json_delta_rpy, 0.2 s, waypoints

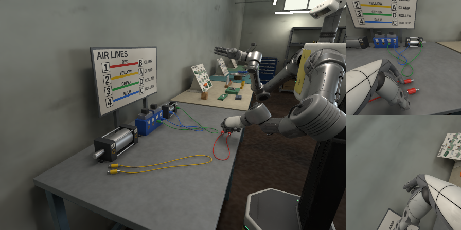R 589 -161 457, 74 65 17, 66 -75 3, 104, tips 9 -10 133, 25 112 135, 7 113 135, -11 113 131. L 422 200 41, 8 -57 -82, -99 -15 0, 11, tips 17 -31 122, 18 -70 124, 7 -47 80, -11 -44 71. Base. Camera 308 1232 490, 39 -86 -35, -91 -42 1

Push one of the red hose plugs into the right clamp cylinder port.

{"right": {"position": {"x": 0.7, "y": -0.3, "z": -0.3}, "rotation": {"roll": 0.1, "pitch": 0.0, "yaw": 0.0}, "index": {"index_x": 0.0, "index_y": -0.1, "index_z": 0.0}, "ring": {"ring_x": 0.0, "ring_y": -0.1, "ring_z": 0.0}}, "left": {"position": {"x": 3.0, "y": -15.0, "z": -12.0}, "rotation": {"roll": 0.0, "pitch": 0.1, "yaw": -0.4}, "thumb": {"thumb_x": -0.3, "thumb_y": 0.3, "thumb_z": 0.1}, "index": {"index_x": -0.1, "index_y": 0.4, "index_z": -0.1}, "middle": {"middle_x": -0.8, "middle_y": 0.1, "middle_z": -0.2}, "ring": {"ring_x": 0.0, "ring_y": 0.0, "ring_z": 0.1}}, "base": {"forward": -0.1, "left": 0.1, "turn_left": 0.0}}
